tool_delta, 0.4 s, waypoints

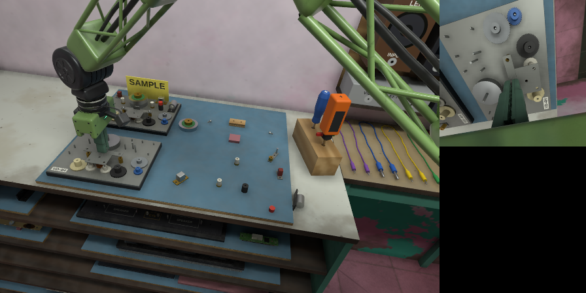R -266 505 583, 0 100 0, -14 0 -99, 2. Base. Camera 556, 5 62 78, 100 -8 0

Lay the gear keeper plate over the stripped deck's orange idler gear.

R500500507500500500498 B500500500
